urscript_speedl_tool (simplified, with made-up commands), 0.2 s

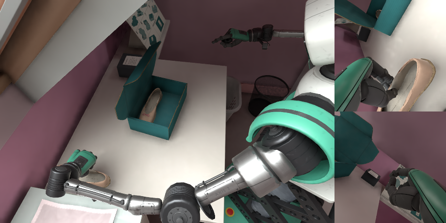R 263 684 950, -67 74 1, -74 -67 4, 0, tips 33 78 94, 29 110 121, 6 40 64, -10 38 59, -22 37 55. L -307 757 332, -32 94 13, -40 -1 -92, 0, tips 16 -38 124, 21 -52 125, 4 -53 125, -13 -47 121, -27 -49 109. Base. Camera 1539, -1 78 62, 100 2 0

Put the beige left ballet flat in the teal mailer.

right: speedl(in_tool([0.000, 0.000, 0.000, 0.00, 0.00, 0.00]), a=5)
right: rq_move(254)
right: set_thumb([0.000, 0.000, 0.000])
right: set_index([0.000, 0.000, 0.000])
right: set_middle([0.000, 0.000, 0.000])
right: set_ring([0.000, 0.000, 0.000])
right: set_little([0.000, 0.000, 0.000])
left: speedl(in_tool([0.000, 0.001, -0.002, 0.00, 0.00, 0.00]), a=5)
left: rq_move(254)
left: set_thumb([0.000, 0.000, 0.000])
left: set_index([0.000, 0.000, 0.000])
left: set_middle([0.000, 0.000, 0.000])
left: set_ring([0.000, 0.000, 0.000])
left: set_little([0.000, 0.000, 0.000])
set_base([0.000, 0.000, 0.00])
